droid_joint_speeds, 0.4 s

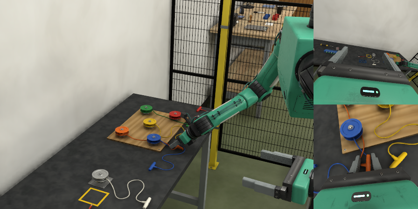R joints 13 33 -51 94 -14 -65 -98, 561 -259 19, 66 -26 -71, -36 -93 0, 34. L joints -39 32 80 113 -52 72 -51, 283 622 502, 91 -40 -7, -40 -91 7, 110. Torso joints 885. Base. Camera 406 1415 1020, 13 -90 -42, -99 -15 2

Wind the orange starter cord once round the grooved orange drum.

[0.00, 0.03, 0.01, 0.11, 0.03, -0.10, -0.03, 0.69, 0.00, 0.00, 0.00, 0.00, 0.00, 0.00, 0.00, 0.00, 0.000, 0.000, 0.000, 0.000]
